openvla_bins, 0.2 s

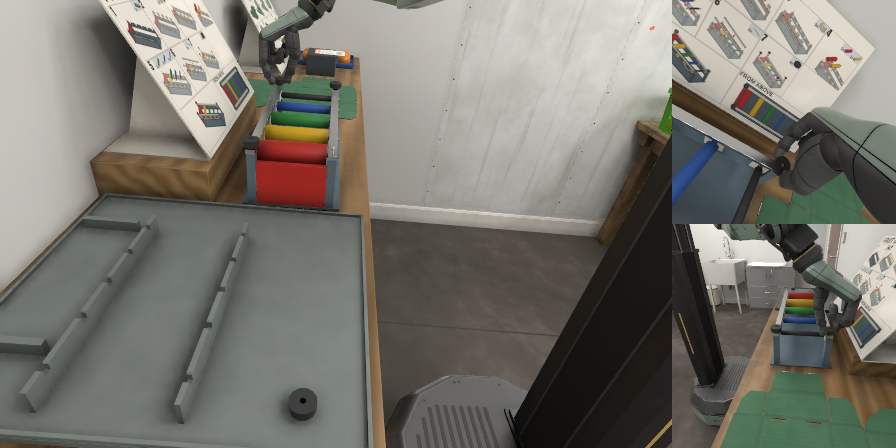R -141 -363 1021, -8 83 55, -99 -12 5, 5, tips 6 38 148, 31 71 150, 8 54 83, -13 49 75. Base. Camera 1268, 8 -83 -55

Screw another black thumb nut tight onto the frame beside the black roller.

128 128 128 128 128 128 0 129 128 127 125 128 128 128 128 128 128 128 128 128 128 128
